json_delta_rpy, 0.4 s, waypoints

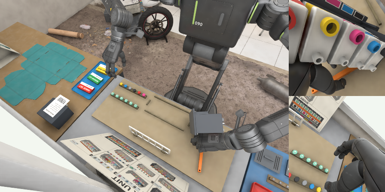R 421 -273 203, 0 0 -100, 100 -1 0, 64, tips 15 7 124, 24 86 126, 7 87 126, -10 41 65, -21 39 60. L 490 201 41, 0 0 -100, -27 96 0, 32, tips 15 -23 125, 24 -70 125, 6 -70 125, -10 -40 66, -22 -39 59. Base. Camera 787 156 772, -44 -35 -83, -53 84 -8

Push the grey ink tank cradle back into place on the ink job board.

{"right": {"position": {"x": 0.0, "y": -0.1, "z": 0.0}, "thumb": {"thumb_x": 0.2, "thumb_y": 0.2, "thumb_z": 0.0}, "index": {"index_x": 0.0, "index_y": 0.2, "index_z": 0.0}, "middle": {"middle_x": 0.0, "middle_y": 0.2, "middle_z": 0.0}, "ring": {"ring_x": 0.0, "ring_y": 0.0, "ring_z": 0.1}, "little": {"little_x": 0.3, "little_y": 0.0, "little_z": 0.0}}, "left": {"position": {"x": -1.3, "y": -0.2, "z": -7.9}, "rotation": {"roll": 0.1, "pitch": 0.0, "yaw": 0.0}, "grip": 0.21, "thumb": {"thumb_x": 0.1, "thumb_y": -6.4, "thumb_z": 0.0}, "index": {"index_x": 0.0, "index_y": 6.0, "index_z": 0.0}, "middle": {"middle_x": 0.0, "middle_y": 6.5, "middle_z": 0.0}, "ring": {"ring_x": -0.3, "ring_y": -0.1, "ring_z": 0.5}, "little": {"little_x": 0.3, "little_y": 0.0, "little_z": 0.0}}, "base": {"forward": 0.2, "left": 0.2, "turn_left": 0.0}}
